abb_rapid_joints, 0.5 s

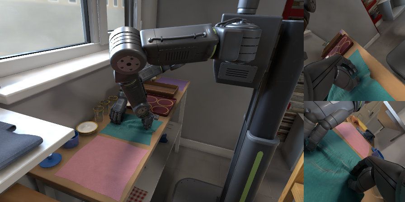R joints 57 6 -85 54 93 -44 -56, 521 83 11, 5 1 -100, 0 100 1, 16, tips 13 28 102, 17 55 104, 3 58 104, -11 59 102, -23 61 92. L joints 89 31 -145 106 17 0 45, 373 84 11, 5 -1 -100, 1 100 -1, 12, tips 14 -34 100, 18 -57 104, 4 -60 104, -11 -61 102, -23 -62 92. Torso joints 773. Base. Camera 125 793 514, 28 -86 -43, -94 -34 5
T_ROB_R: MoveAbsJ [57.4,5.9,-85.5,54.1,92.6,-43.7,-56.3], vmax, fine, tool0;
T_ROB_R: g_MoveTo 16.3;
T_ROB_R: Set_thumb [13.2,27.8,101.8];
T_ROB_R: Set_index [17.3,55.0,103.9];
T_ROB_R: Set_middle [3.2,58.3,104.3];
T_ROB_R: Set_ring [-10.5,58.9,102.4];
T_ROB_R: Set_little [-23.4,60.5,91.9];
T_ROB_L: MoveAbsJ [88.9,30.6,-145.0,106.1,17.4,-0.4,45.0], vmax, fine, tool0;
T_ROB_L: g_MoveTo 12.4;
T_ROB_L: Set_thumb [13.8,-33.6,99.8];
T_ROB_L: Set_index [17.7,-56.8,103.8];
T_ROB_L: Set_middle [3.6,-60.4,103.9];
T_ROB_L: Set_ring [-10.7,-61.0,102.1];
T_ROB_L: Set_little [-22.8,-62.5,92.1];
Set_torso [773.1];
Set_base [0.0,0.0,0.0];

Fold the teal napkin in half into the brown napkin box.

T_ROB_R: MoveAbsJ [57.0,5.7,-85.2,53.5,92.9,-43.5,-57.1], vmax, fine, tool0;
T_ROB_R: g_MoveTo 0.2;
T_ROB_R: Set_thumb [14.3,44.5,97.2];
T_ROB_R: Set_index [17.2,43.3,101.3];
T_ROB_R: Set_middle [3.2,47.9,102.9];
T_ROB_R: Set_ring [-10.5,49.4,102.4];
T_ROB_R: Set_little [-23.1,51.3,92.0];
T_ROB_L: MoveAbsJ [88.5,30.5,-145.0,105.6,17.4,-0.6,44.9], vmax, fine, tool0;
T_ROB_L: g_MoveTo 0.0;
T_ROB_L: Set_thumb [14.7,-43.6,97.5];
T_ROB_L: Set_index [17.3,-42.8,101.7];
T_ROB_L: Set_middle [3.5,-49.6,103.0];
T_ROB_L: Set_ring [-10.8,-49.6,102.2];
T_ROB_L: Set_little [-22.9,-51.5,92.2];
